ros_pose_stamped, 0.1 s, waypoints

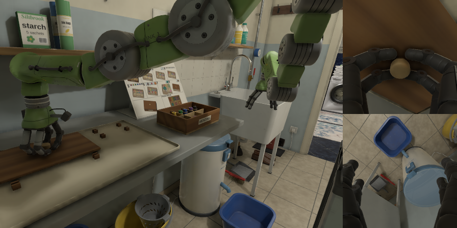R 292 -584 62, 0 0 -100, 68 73 0, 126, tips 18 -74 147, 18 74 147, -18 74 147, -18 -74 147. L 607 397 14, 0 0 -100, -64 77 0, 11, tips 18 14 131, 18 -12 131, -18 -13 130, -18 12 131. Base. Camera -36 539 331, 63 -71 -31, -74 -68 5
right_pose: {position: {x: 0.2915, y: -0.5836, z: 0.0617}, orientation: {x: -0.368, y: -0.930, z: -0.001, w: 0.001}}
right_gripper: {position: 0.1261}
right_thumb: {thumb_x: 0.0184, thumb_y: -0.0738, thumb_z: 0.1467}
right_index: {index_x: 0.0184, index_y: 0.0737, index_z: 0.1467}
right_middle: {middle_x: -0.0184, middle_y: 0.0737, middle_z: 0.1467}
right_ring: {ring_x: -0.0184, ring_y: -0.0737, ring_z: 0.1467}
left_pose: {position: {x: 0.6069, y: 0.3969, z: 0.0145}, orientation: {x: -0.342, y: 0.940, z: -0.001, w: 0.001}}
left_gripper: {position: 0.0107}
left_thumb: {thumb_x: 0.0183, thumb_y: 0.0144, thumb_z: 0.1305}
left_index: {index_x: 0.0184, index_y: -0.0124, index_z: 0.1305}
left_middle: {middle_x: -0.0184, middle_y: -0.0131, middle_z: 0.1302}
left_ring: {ring_x: -0.0184, ring_y: 0.0124, ring_z: 0.1305}
base: {forward: 0.0000, left: 0.0000, turn_left: 0.000}

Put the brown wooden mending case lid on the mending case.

right_pose: {position: {x: 0.2916, y: -0.5838, z: 0.0615}, orientation: {x: -0.365, y: -0.931, z: -0.001, w: 0.001}}
left_pose: {position: {x: 0.6066, y: 0.3971, z: 0.0147}, orientation: {x: -0.342, y: 0.940, z: 0.004, w: -0.003}}
left_gripper: {position: 0.0058}
left_thumb: {thumb_x: 0.0183, thumb_y: 0.0128, thumb_z: 0.1305}
left_index: {index_x: 0.0184, index_y: -0.0087, index_z: 0.1305}
left_middle: {middle_x: -0.0184, middle_y: -0.0091, middle_z: 0.1302}
left_ring: {ring_x: -0.0184, ring_y: 0.0088, ring_z: 0.1305}
base: {forward: -0.0001, left: -0.0004, turn_left: 0.000}
